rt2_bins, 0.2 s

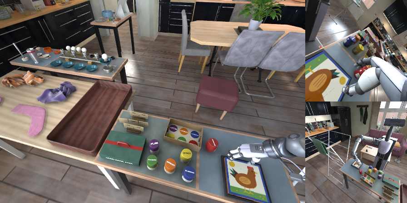R 470 -209 940, 0 0 -100, -12 99 0, 59, tips 13 4 105, 20 75 105, 5 76 105, -8 34 55. Base. Camera 125 31 1510, 64 29 -71, 41 -91 0

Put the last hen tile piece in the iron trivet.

0 138 116 149 128 128 128 66 128 128 128 128 128 128 128 128 128 128 128 128 128 128 128
